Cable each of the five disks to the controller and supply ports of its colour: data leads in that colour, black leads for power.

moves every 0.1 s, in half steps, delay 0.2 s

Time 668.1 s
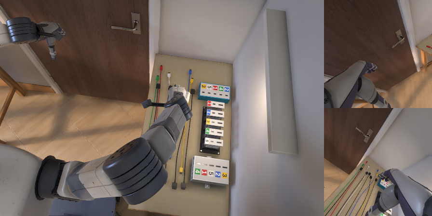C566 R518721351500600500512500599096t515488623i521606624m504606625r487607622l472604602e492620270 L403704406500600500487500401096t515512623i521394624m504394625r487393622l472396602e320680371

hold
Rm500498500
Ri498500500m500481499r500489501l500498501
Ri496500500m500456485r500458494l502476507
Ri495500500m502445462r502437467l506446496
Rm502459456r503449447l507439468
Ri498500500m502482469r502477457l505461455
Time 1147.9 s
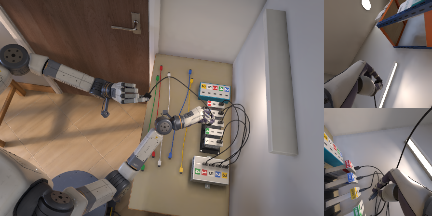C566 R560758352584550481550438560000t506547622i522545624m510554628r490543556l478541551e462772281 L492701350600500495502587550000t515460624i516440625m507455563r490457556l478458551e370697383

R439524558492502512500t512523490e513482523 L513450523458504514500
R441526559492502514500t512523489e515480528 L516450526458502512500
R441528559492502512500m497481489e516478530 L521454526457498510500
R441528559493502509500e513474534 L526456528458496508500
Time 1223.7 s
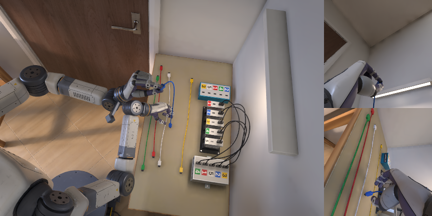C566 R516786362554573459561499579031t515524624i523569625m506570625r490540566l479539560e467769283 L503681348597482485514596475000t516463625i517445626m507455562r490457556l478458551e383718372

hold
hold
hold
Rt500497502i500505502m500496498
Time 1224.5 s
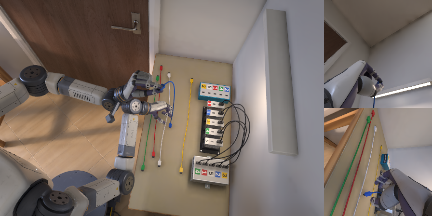C566 R516785362554573459561500579040t515515626i522581628m506558616r490540566l479539560e467769283 L504682348597482485514596475000t516463625i517445626m507455562r490457556l478458551e383718372

Rm501499481
Rt500496499
hold
hold
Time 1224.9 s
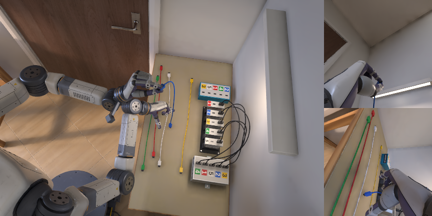C566 R516785362554573459561500579070t516489623i516605624m506544577r490540566l479539560e467769283 L503681348597482485514596475000t516463625i517445626m507455562r490457556l478458551e383718372

hold
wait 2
R503502501494500502500t500503501i499494501
R505504502488500502500t500512501i499484501
R506504504484500504500t500511501i499484501
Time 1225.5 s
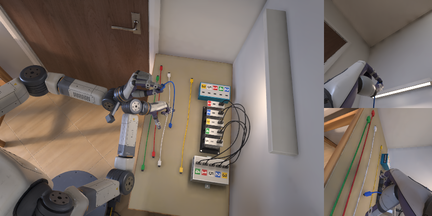C566 R516786362554573458561501579070t515488623i515604624m506544575r490540566l479539560e467768284 L503681348597482485514596475000t516463625i517445626m507455562r490457556l478458551e383718372

R506504504482500505500t500513500i500487500
R506506504482500505500t500511500i500488500
R505506502482500505500t500512500i500488500
R505506502482500505500t500513500i500488500
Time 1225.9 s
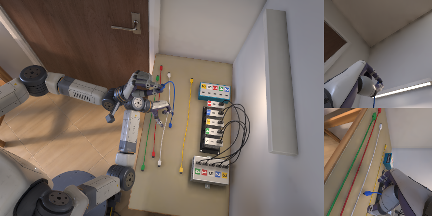C566 R517786363552569449561512579045t515504624i515584625m506544575r490540566l479539560e467766288 L503681348597482485514596475000t516463625i517445626m507455562r490457556l478458551e383718372

R506506504482500505500t500511500i500488500
R508506503481500505500t500510500i500495500
R508506503482500505500t500509500i500495500
R505506502484500504500t500506500i500499500
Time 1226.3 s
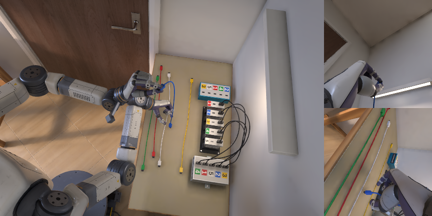C566 R518788363549564441560524576024t515518624i515570625m506543575r490540566l479539560e468763293 L503682348597482485514596475000t516463625i517445626m507455562r490457556l478458551e383718372

R503504501486500503500t501502499i501493499m500500499r500500499l500500499
R502502499t500503500i500497500r499500500l500501500
Rt500504499i500495499r500500499
Rt501511498i501491498m500500497r500500498l501501498
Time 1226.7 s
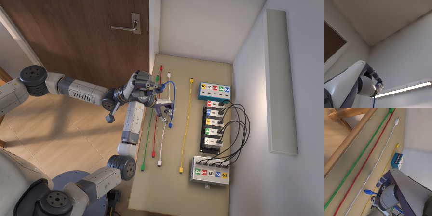C566 R519788363548559435559533573016t515524624i515566625m506543574r490540566l478539559e468760297 L504682348597482485514596475000t516463625i517445626m507455562r490457556l478458551e383718372

Rt500501500i500498500m500500501r501500500l501500500
Rt501505499i501495499m500500499r500500499l500500499
Rt499496501i499506501m500500502r500500501l500499501
Ri499505501
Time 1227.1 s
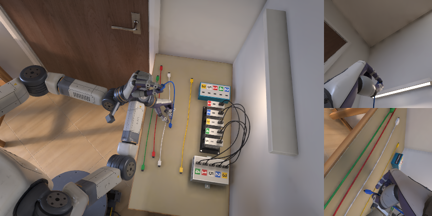C566 R519788363548559435559533574008t515529623i516562624m506543573r490540565l479540559e468760296 L504682348597482485514596475000t516463625i517445626m507455562r490457556l478458551e383718372

Rr500500501
hold
hold
R505508492499498503500t500502500i500498500
R511514483t501507499i501492498m500500499r500500499l500500499
